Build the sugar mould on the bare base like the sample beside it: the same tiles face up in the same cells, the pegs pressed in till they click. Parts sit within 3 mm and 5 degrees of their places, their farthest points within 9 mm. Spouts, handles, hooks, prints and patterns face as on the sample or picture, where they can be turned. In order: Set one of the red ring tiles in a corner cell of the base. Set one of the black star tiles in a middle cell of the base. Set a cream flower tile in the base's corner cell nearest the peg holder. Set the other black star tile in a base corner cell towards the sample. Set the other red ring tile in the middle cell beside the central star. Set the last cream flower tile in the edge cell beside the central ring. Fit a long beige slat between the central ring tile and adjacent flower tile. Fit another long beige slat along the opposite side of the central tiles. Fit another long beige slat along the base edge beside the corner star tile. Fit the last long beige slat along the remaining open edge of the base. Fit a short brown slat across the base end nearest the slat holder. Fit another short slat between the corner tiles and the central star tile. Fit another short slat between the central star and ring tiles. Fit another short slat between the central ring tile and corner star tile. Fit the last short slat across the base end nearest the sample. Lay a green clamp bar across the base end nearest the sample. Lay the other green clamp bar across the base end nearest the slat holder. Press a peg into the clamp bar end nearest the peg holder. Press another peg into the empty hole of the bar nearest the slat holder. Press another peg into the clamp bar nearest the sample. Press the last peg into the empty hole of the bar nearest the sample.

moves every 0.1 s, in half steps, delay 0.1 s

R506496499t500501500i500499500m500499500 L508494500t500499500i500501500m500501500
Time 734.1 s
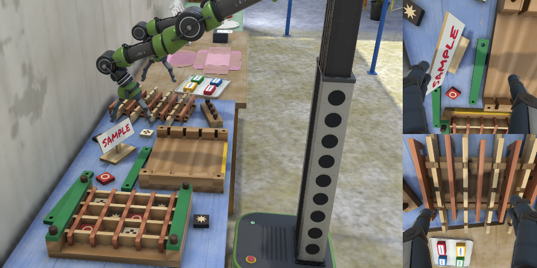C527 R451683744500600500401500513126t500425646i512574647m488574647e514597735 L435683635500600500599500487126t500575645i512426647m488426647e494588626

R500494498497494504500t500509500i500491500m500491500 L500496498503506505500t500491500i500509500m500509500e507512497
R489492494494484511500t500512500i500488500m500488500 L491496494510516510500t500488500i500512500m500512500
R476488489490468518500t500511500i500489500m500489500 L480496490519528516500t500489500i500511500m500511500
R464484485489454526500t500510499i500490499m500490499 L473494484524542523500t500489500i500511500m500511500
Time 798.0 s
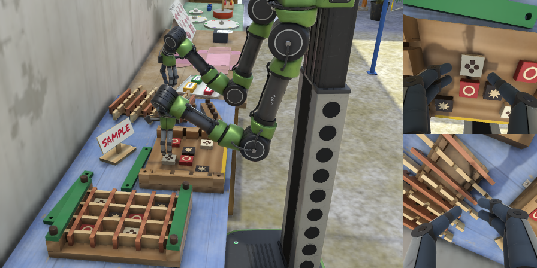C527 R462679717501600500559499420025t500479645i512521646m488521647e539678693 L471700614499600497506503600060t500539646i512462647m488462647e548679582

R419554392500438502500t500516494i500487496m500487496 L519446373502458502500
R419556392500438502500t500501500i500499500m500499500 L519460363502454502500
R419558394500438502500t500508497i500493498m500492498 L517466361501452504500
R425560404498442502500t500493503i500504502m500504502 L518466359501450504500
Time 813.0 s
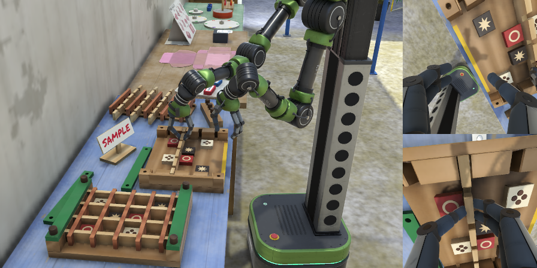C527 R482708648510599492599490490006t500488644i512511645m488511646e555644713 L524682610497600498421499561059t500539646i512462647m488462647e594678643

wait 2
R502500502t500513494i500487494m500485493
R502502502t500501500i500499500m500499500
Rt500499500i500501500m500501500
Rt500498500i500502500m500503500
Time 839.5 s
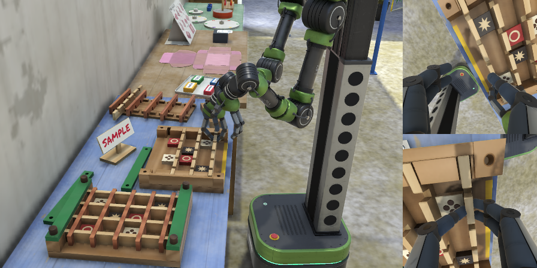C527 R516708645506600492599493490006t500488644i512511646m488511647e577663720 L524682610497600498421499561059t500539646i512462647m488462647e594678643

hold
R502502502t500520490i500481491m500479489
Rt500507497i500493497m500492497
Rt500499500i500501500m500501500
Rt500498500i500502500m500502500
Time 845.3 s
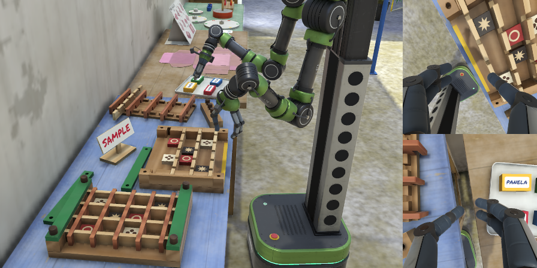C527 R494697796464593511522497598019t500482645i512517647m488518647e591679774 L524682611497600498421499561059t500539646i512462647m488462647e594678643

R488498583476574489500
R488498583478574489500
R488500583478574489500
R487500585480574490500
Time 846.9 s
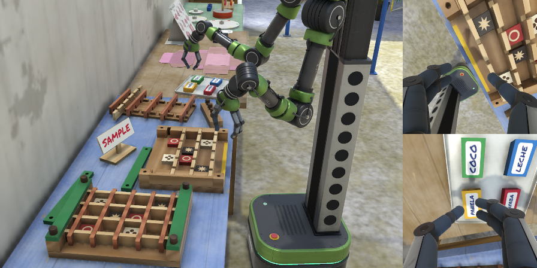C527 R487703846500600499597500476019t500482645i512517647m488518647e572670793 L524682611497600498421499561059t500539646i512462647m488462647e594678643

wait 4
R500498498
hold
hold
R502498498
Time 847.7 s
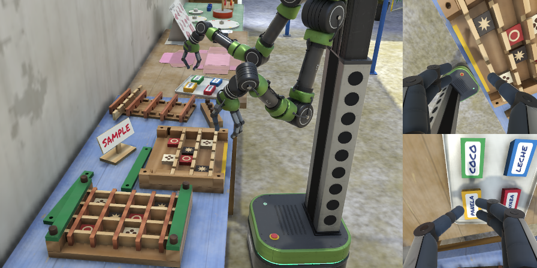C527 R487703846500600500597500476019t500482645i512517647m488518647e572670793 L524682611497600498421499561059t500539646i512462647m488462647e594678643

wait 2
R502496498 L502496500
R502488498e498488502 L502488500e498488500
R502476498e498474502 L502476498e498476500
R502460500e498460502 L502462498e500460500
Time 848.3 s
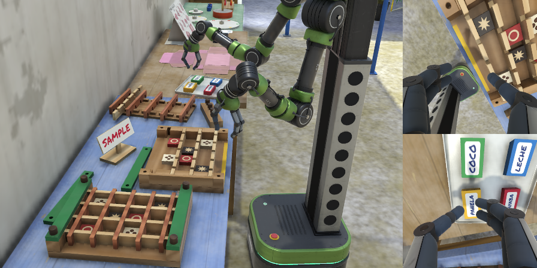C527 R487702846500600500597500476019t500482645i512517647m488518647e572670792 L524681611497600498421499561059t500539646i512462647m488462647e594678643

R502448500e498452502 L502450498e498452500
R502438500e495446503 L502438500e493448496
R502438498e495446503 L502438500e493448495
R502442498e496448501 L502442500e495448497
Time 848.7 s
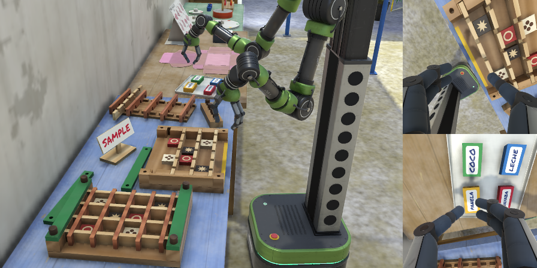C527 R487693846500600500597500476019t500482645i512517647m488518647e572662793 L524672611497600498421499561059t500539646i512462647m488462647e594670643

R502446498e498448502 L502448498e498450500
R502448500e498448502 L502448498e498448500
R502448500e498448502 L502448498e498448500
R502450500e498448502 L502450500e500450500
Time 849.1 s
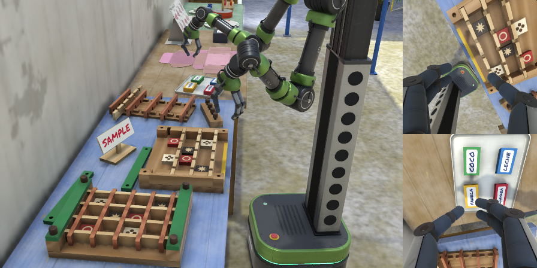C527 R487684846500600500597500476019t500482645i512517647m488518647e572653793 L524662611497600498421499561059t500539646i512462647m488462647e593661642

R502450498e498448502 L502450500e500450500
R502448498e498448502 L502450500e500450500
R502448498e498448500 L502450498e500450500
R502448498e498448502 L502448498e498448500
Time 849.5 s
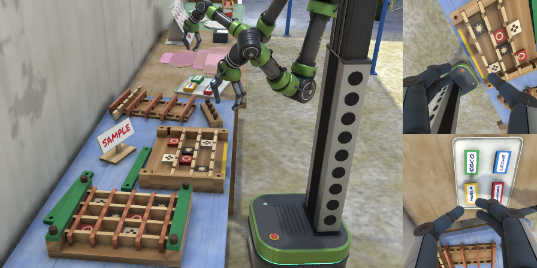C527 R487675846500600500597500476019t500482645i512517647m488518647e572644793 L524653611497600498421499561059t500539646i512462647m488462647e593652642

R502448500e498448502 L502448498e498448500
R502448500e498448502 L502450500e500448500
R502448500e498448502 L502450500e500450500
R502450498e498448500 L502452500e500450500
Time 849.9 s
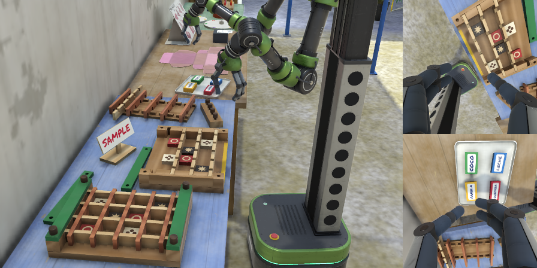C527 R487666846500600500597500476019t500482645i512517647m488518647e572635793 L524644611497600498421499561059t500539646i512462647m488462647e593643642

R502458498e500450500 L502458498e504450503
R502468498e500458498 L502470498e505458505
L502482498
hold
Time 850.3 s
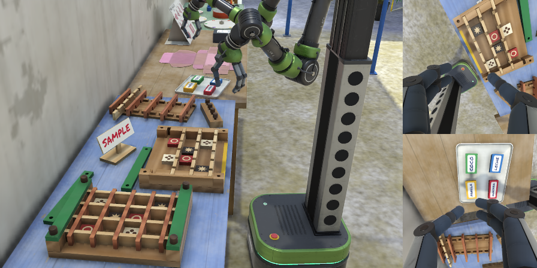C527 R487659846500600500597500476019t500482645i512517647m488518647e572626793 L524637611497600498421499561059t500539646i512462647m488462647e594634643

hold
hold
hold
hold
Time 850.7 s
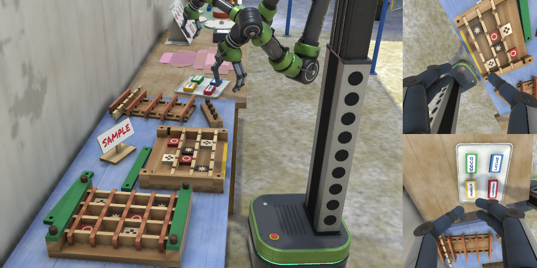C527 R487659846500600500597500476019t500482645i512517647m488518647e572625792 L524637611497600498421499561059t500539646i512462647m488462647e594633643

hold
B503503500
B509509500
B517515500
B524522500
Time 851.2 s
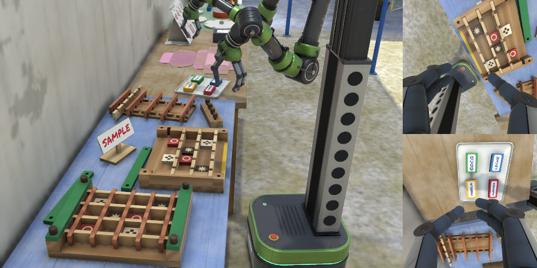C527 R486659845499600500597500476019t500482645i512517647m488518647e571625791 L523636610497600498421499561059t500539646i512462647m488462647e592633641

L496506491 B531528499
B536533499
B541537500
B544541500
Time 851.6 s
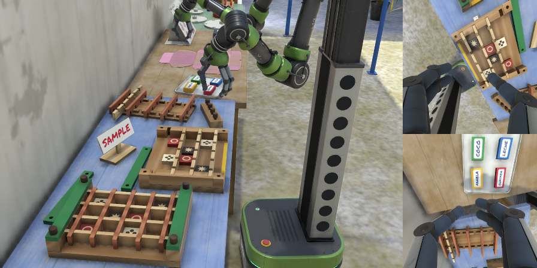C527 R474658832500600500597500476019t500482645i512517647m488518647e558625779 L510637597497600498421499561059t500539646i512462647m488462647e580633629

B547543499
B549544499
B550545499
B549545500
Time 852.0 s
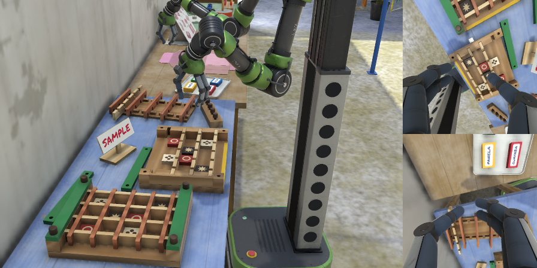C527 R454658813500600500597500476019t500482645i512517647m488518647e539625759 L490637578497600498421499561059t500539646i512462647m488462647e560633610

B548543500
B545541499
B541538499
L505496503 B537534500
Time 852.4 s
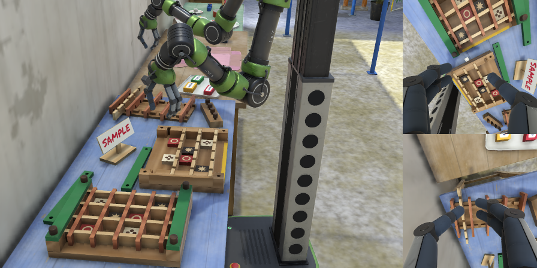C527 R433658792500600500597500476019t500482645i512517647m488518647e518625739 L469637557497600498421499562059t500539646i512462647m488462647e540633590

B532528500
B525523499
B518517499
B512511500
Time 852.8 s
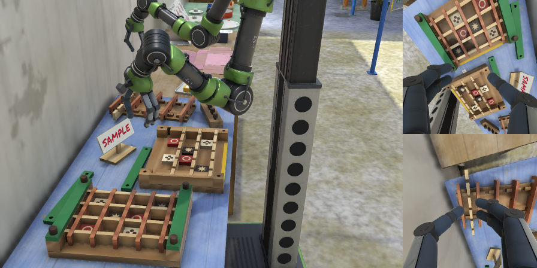C527 R420658779500600500597500476019t500482645i512517647m488518647e505626726 L455638544497600498421499562059t500539646i512462647m488462647e526633576

hold
hold
hold
R504494503 B501500500
